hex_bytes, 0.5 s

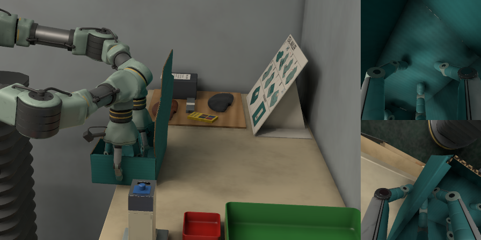R -138 677 1462, 0 100 0, 10 0 100, 20, tips 0 -26 145, 9 12 141, -8 12 141. L -109 692 1615, 1 100 1, 48 -1 88, 59, tips 0 40 145, 34 -20 144, -29 -17 144. Base. Camera 707, 1 34 94, 100 -3 0

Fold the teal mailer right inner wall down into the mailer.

8027F67F8800800800FFF8008577DD7A87CF7C88547CF7C88018048018008008008E0800800800800800800800800800800800800
